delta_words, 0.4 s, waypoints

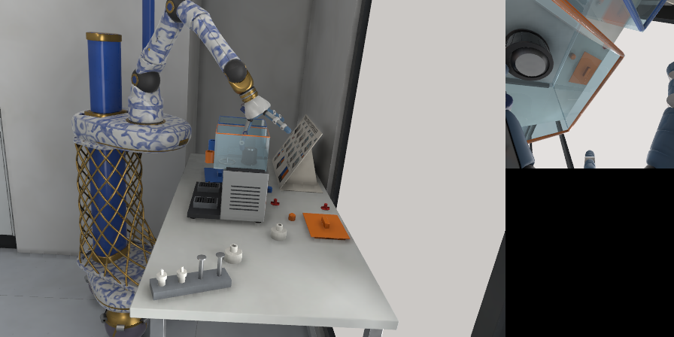R 97 324 1321, 57 82 1, 82 -57 4, 142, tips 0 -111 126, 95 55 129, -96 56 128. Base. Camera 1349, 3 32 95, 100 -9 0

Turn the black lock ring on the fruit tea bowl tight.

R right 13 down 2 away 34 tipaway 1 cw 1 tipright 1t500495494i501500500m501500501 B500500501
